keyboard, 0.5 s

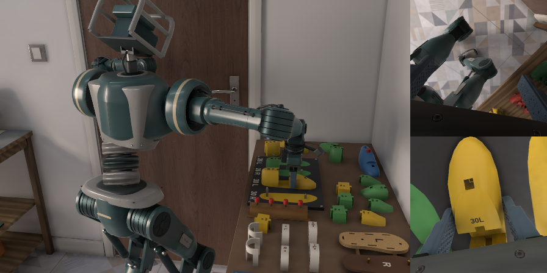R 290 684 1308, 2 100 10, -23 10 -97, 60. L -240 514 1596, 1 100 0, 97 -1 22, 110. Base. Camera 716, -1 36 93, 100 4 0

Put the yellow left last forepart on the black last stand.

R> f1 x13
